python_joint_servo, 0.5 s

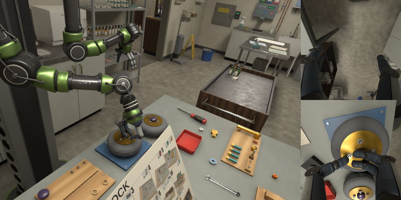R joints -39 17 71 -33 -64 -121, 522 70 79, -2 0 -100, -98 19 2, 6, tips 0 -13 129, 12 13 131, -12 8 128. L joints 63 -8 118 -43 -111 -86, 167 550 193, 4 13 -99, -98 17 -1, 126, tips 0 75 145, 12 -74 147, -12 -74 147. Torso joints 845. Base. Camera 837 -486 648, -35 79 -50, 88 46 12
right.servo_j([-0.681, 0.289, 1.233, -0.572, -1.115, -2.120])
right.gripper.move(0.006)
right.move_thumb(0.000, -0.013, 0.129)
right.move_index(0.012, 0.013, 0.131)
right.move_middle(-0.012, 0.008, 0.128)
left.servo_j([1.098, -0.132, 2.065, -0.746, -1.930, -1.495])
left.gripper.move(0.126)
left.move_thumb(0.000, 0.075, 0.145)
left.move_index(0.012, -0.074, 0.147)
left.move_middle(-0.012, -0.074, 0.147)
torso.move(0.845)
base.move(0.000, 0.000, 0.000)

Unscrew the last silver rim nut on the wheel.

right.servo_j([-0.677, 0.582, 0.782, -0.570, -1.752, -0.967])
right.gripper.move(0.017)
right.move_thumb(0.000, -0.018, 0.130)
right.move_index(0.012, 0.017, 0.130)
right.move_middle(-0.012, 0.016, 0.130)
left.servo_j([1.098, -0.133, 2.066, -0.746, -1.931, -1.495])
